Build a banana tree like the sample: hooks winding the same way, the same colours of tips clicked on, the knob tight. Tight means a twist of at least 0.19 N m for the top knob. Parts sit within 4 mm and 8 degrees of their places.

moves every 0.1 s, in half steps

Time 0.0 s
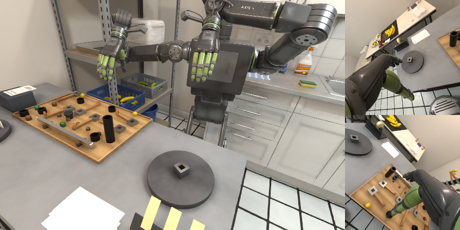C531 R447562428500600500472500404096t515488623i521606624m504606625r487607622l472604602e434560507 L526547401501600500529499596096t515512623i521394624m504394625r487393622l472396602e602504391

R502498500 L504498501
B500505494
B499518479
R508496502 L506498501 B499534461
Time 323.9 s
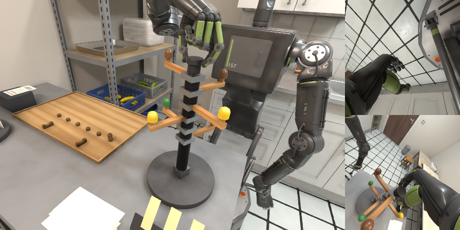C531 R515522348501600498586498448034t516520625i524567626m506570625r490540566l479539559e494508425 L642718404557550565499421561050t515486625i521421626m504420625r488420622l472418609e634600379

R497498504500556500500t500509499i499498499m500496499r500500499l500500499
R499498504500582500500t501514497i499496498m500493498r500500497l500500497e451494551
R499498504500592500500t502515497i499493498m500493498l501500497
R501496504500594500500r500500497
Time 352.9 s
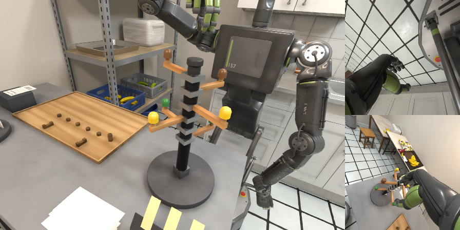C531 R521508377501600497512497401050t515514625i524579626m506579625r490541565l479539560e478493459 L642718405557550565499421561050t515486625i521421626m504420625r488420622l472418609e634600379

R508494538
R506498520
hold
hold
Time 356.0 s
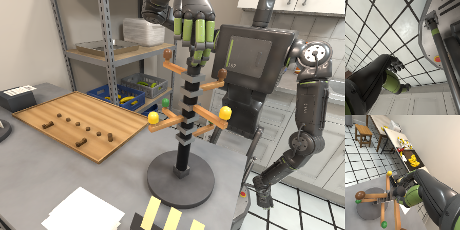C531 R515523348501600498513498401030t515524624i524568625m506569625r490540563l479539557e484501440 L642718404557549565499421561050t515486625i521421626m504420625r488420622l472418609e634600379

Ri499493499m500494499r500500497l501501497
R501498504
R503498505r500500497l500500498
R505500505i499493498r500501497l500500498
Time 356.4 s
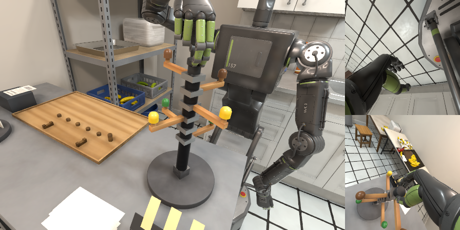C531 R515522348501600498513497401030t515523624i524567626m506569625r490540560l479540554e484501440 L642718404557549565499421561050t515486625i521421626m504420625r488420622l472418609e634600379

R505500505
Rr500501498l500501498
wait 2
R501498504t500506499i500497499m500497499
Rt500499500i500500501m500499500r500500501l500500501
Rt500498500i500502500m500502500
Rt500496500i500504500m500504500
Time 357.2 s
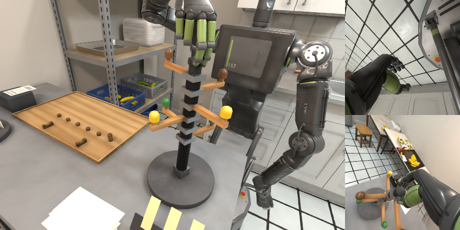C531 R516522348501600498513497401032t515521625i524568626m506570625r490541558l478541553e484500440 L642718404557549565499421561050t515486625i521421626m504420625r488420622l472418609e634600379

Rt500491500i500512499m500510500r500500502l500500501
Rt500493500i500510500m500509500r500498503l501499504
R500496502t500496500m500505500r500498503
Ri500501500r500499503l500500503
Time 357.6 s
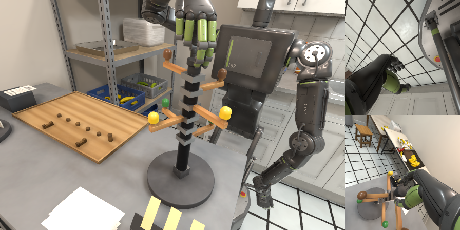C531 R516523348501600498513498401050t515514625i524579626m506579625r490539561l479540556e484500440 L642718404557549565499421561050t515486625i521421626m504420625r488420622l472418609e634600379

Rl500500502
Rt500501500r500500502l500500502
Rt500506500i500495500m500495500r500501503l501499502
R501498504
R501500504t500505500i500495500m500495500
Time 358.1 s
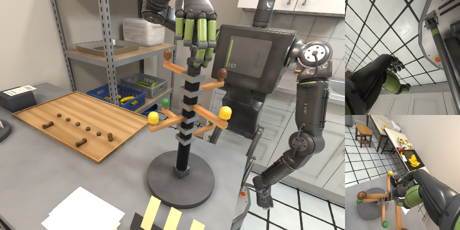C531 R516522348501600498513498401042t515518625i524575626m506575625r490540565l479539559e484500440 L642718404557549565499421561050t515486625i521421626m504420625r488420622l472418609e634600379

Rt500504500i500495500m500495500
R500498502t500504500i500495500m500495500
Rt500504500i500494500m500495500
Rt500505500i500494500m500501500
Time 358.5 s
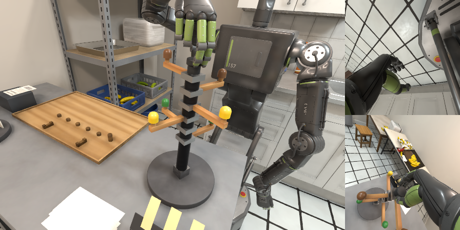C531 R516523348501600498513498401032t515522625i524569626m506571626r490540566l479539559e484501440 L642718404557549565499421561050t515486625i521421626m504420625r488420622l472418609e634600379

R501498504t500500499i500494500m500501500
R503496505500502500500t500502500i500499500m500498500
R503498505500510500500t500508499i499496499m500494499r500500499e503488505
R503500505498520500500t501514497i499495498m500492498r500500497l500500497
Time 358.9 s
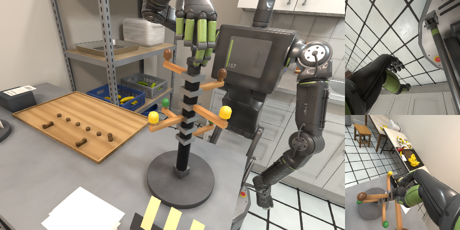C531 R516522349501600498510498400030t515523625i524566626m506571626r490540565l479539559e484499440 L642718404557549565499421561050t515486625i521421626m504420625r488420622l472418609e634600379

R501500504500524500500i499494498
R499498504500524500500t502514497i499493498m499492497r500500497
R500498502500516500500t503514497m499491497r500500497l501501498
R500498502t504516496i499493498m499490497l501501498
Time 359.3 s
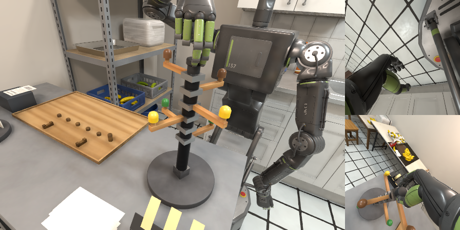C531 R516523349501600497494497400028t513525624i524565625m506570626r490540562l479539556e485497441 L642718404557549565499421561050t515486625i521421626m504420625r488420622l472418609e634600379

Rt505518496m500489497r500500497l501501498
Rt505518495i499493498r500500497l500500498
Rl500500498
Rm499489496r500501498l500500498
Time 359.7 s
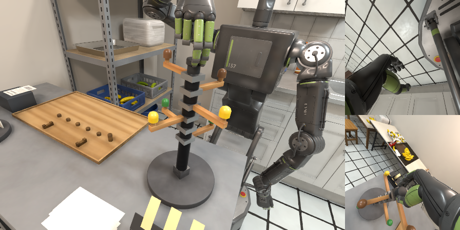C531 R516523349501600497494497400027t514525624i524564625m507570626r491540558l479540553e485497441 L642718404557549565499421561050t515486625i521421626m504420625r488420622l472418609e634600379

Rt502509498i499496499m499494498r500501500l500500499
R501496504t499500500i499500500m500499500r500500501l500500501
Rt500498500i500502500m500502500
R499498504t500496500i500504500m500504500
Rt501490500i500513500m500510500r500500502l500500502
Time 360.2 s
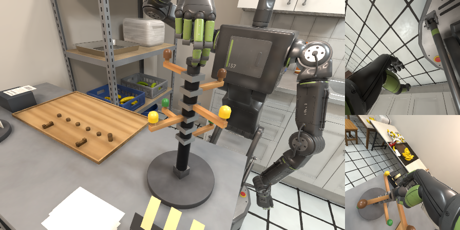C531 R516522349501600497494497400032t514522624i524567625m507573626r491540559l479540553e485497441 L642718404557549565499421561050t515486625i521421626m504420625r488420622l472418609e634600379

Ri500513500m500510499
R502496502t501494500i500509500m500504499r500500502
Rr500500502l500500502
hold
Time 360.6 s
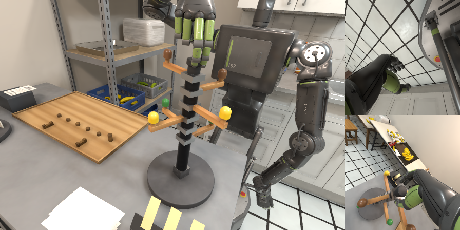C531 R516522349501600497493497400051t515514624i524579625m507581625r491540561l478540555e485497441 L642718404557549565499421561050t515486625i521421626m504420625r488420622l472418609e634600379

Rr499500502
Rr499500502l500500502
R499492504r500500502
R499484504r500500502
R502470509r500500502l500500501
